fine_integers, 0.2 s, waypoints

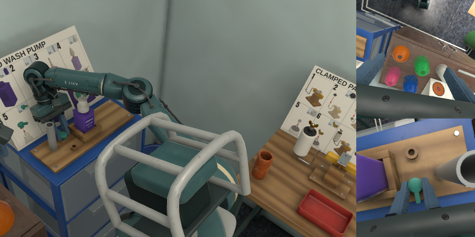R 540 -235 32, -38 7 -92, 16 99 1, 23. L 397 125 327, 0 0 -100, 0 100 0, 110. Base. Camera -113 385 960, 29 -67 -69, -87 -48 11
54009,-23463,3160,-2199,-27356,-529,2329,39735,12535,32652,15,-31414,14,11000,0,0,0

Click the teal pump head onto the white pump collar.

54024,-23484,8046,-2201,-27370,-535,1358,39734,12535,32653,15,-31414,14,11000,-17,13,-1
